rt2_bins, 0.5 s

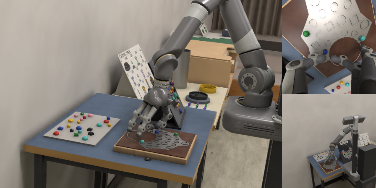R 430 187 891, 6 7 -100, 57 82 9, 11, tips 0 -20 158, 30 101 174, 0 14 160, -30 99 174. Camera 74 1777 1525, 24 -93 -29, -96 -28 8

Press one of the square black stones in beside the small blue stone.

0 206 156 144 132 126 138 210 128 124 128 128 146 116 128 134 128 128 146 117
